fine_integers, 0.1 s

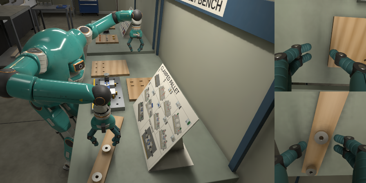R 523 -428 73, 0 0 -100, 89 45 0, 54, tips 0 -36 145, 12 35 147, -12 35 146. L 418 345 176, -1 0 -100, -90 -44 1, 36, tips 0 28 146, 12 -26 146, -12 -26 147. Base. Camera 769 -869 663, -21 80 -56, 96 28 3
52336,-42769,7269,-16437,-26771,62,5440,0,-3621,14515,1152,3514,14667,-1152,3543,14634,41803,34483,17571,26645,-16533,-132,3608,0,2755,14606,1151,-2568,14632,-1151,-2558,14694,0,0,0

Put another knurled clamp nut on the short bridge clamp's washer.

52383,-42714,6969,-16430,-26843,-7,5457,0,-3646,14518,1151,3546,14630,-1151,3515,14655,41813,34489,17592,26647,-16532,-133,3676,0,2766,14603,1152,-2578,14626,-1152,-2567,14693,-5,-10,-2
